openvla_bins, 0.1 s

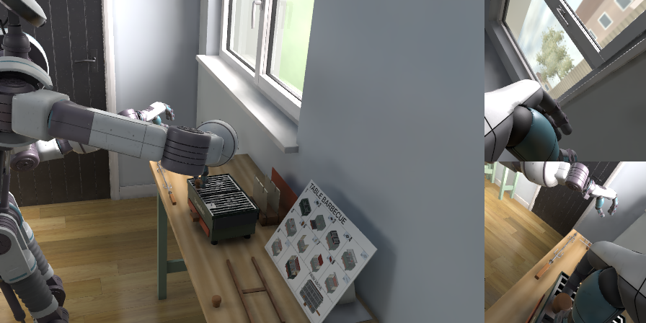R -162 73 1907, -8 90 43, -47 -41 78, 12, tips 20 36 154, 23 80 154, 9 56 87. L -351 -188 2365, 34 38 86, -41 88 -23, 24, tips 22 -36 153, 30 -80 155, 6 -81 155. Base. Camera 1053, 7 -90 -43

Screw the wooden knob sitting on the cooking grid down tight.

128 128 128 128 128 128 38 127 127 128 129 129 128 128 128 128 128 128 128 128 128 128 53 128 128 128 128 128 128 128 128 128 128 128 128
